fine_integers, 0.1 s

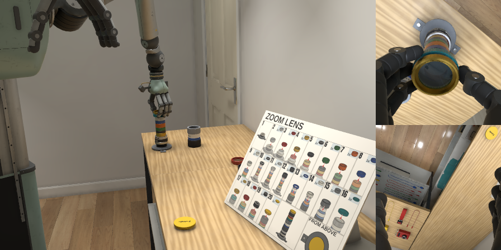R 515 45 1348, 0 0 -100, 0 100 0, 126, tips 0 -75 145, 23 74 147, 0 74 147, -23 74 147. L -131 678 1012, 0 0 -100, -100 -1 0, 49, tips 0 31 144, 23 -26 146, 0 -36 146, -23 -28 146. Base. Camera 1231 -270 1363, -75 61 -24, 64 77 -5
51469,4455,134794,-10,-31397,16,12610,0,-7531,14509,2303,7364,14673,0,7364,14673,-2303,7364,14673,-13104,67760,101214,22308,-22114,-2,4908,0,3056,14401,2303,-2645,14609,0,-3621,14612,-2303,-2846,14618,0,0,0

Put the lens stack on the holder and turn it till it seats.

51474,4502,134797,-10,-31391,26,12610,0,-7528,14510,2303,7360,14675,0,7360,14675,-2303,7360,14675,-12977,67668,100831,22307,-22057,30,3432,0,406,13505,2303,-1472,14275,0,-1742,14235,-2303,-1372,14215,7,2,2
